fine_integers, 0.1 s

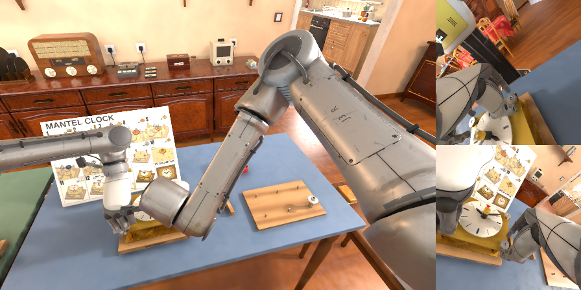R 533 -13 102, 3 0 -100, 96 -28 2, 19, tips 14 26 135, 16 75 136, 7 47 80, -11 43 71. L 537 132 101, -3 -2 -100, 100 0 -3, 19, tips 14 -26 134, 17 -76 135, 7 -47 80, -11 -44 71. Base. Camera 140 -24 638, 76 -23 -61, -28 -96 0
53340,-1331,10166,25027,18770,375,1886,1449,2600,13450,1606,7538,13554,704,4675,7975,-1072,4344,7089,53670,13206,10060,-22145,-22185,554,1942,1446,-2567,13426,1668,-7589,13546,715,-4668,8010,-1095,-4391,7130,0,0,0

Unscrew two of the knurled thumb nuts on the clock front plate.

53073,-1195,9677,27083,15247,186,1877,1430,2599,13449,1588,7507,13551,698,4673,7960,-1126,4395,7097,53661,13250,9663,-24687,-18984,380,1955,1435,-2513,13428,1661,-7573,13543,707,-4702,8024,-1093,-4391,7140,13,11,-1
